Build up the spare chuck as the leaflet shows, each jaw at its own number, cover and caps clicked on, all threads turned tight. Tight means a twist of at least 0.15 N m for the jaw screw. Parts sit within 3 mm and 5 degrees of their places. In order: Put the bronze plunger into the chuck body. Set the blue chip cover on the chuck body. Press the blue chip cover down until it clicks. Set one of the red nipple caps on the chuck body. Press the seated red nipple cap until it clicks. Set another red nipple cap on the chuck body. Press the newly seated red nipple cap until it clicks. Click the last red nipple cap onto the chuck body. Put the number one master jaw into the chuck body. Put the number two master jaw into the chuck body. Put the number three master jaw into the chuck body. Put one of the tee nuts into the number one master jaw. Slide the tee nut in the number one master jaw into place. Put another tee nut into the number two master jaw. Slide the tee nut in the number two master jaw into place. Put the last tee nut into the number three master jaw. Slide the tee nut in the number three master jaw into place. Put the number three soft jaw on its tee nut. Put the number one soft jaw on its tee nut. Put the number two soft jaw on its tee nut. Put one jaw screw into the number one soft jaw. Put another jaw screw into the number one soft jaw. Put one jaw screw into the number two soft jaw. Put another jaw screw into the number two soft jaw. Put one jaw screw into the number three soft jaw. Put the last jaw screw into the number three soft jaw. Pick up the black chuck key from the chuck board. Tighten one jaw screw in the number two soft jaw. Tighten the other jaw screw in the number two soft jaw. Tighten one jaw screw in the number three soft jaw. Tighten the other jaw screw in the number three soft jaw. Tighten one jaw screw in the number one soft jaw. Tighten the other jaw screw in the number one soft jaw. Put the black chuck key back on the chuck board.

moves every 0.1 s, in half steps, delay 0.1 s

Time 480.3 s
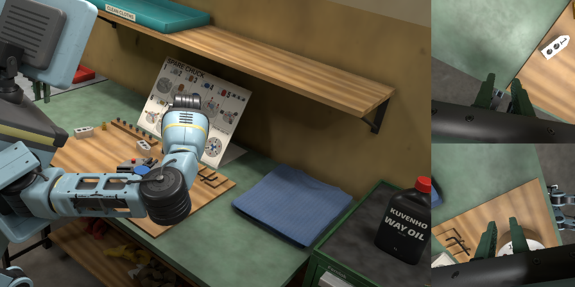C530 R493690519501600500422500437022e488651443 L364690615500600500594500465028e293660632

B504466517
B505464518
B505464518
B505464517
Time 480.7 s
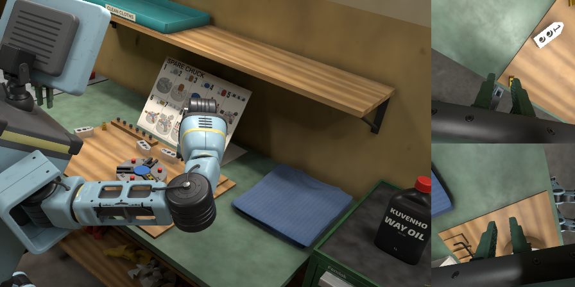C530 R503690516501600500426500433022e502651440 L369690606500600500595500470028e298660619

B505465516
B504467516
B504470515
B504473513
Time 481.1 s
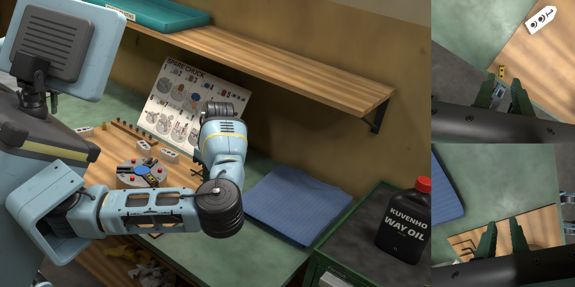C530 R514690513500600500429500429022e517651438 L376690596500600500597500475028e304660606

B503476511
B502481509
B502486507
B501491505
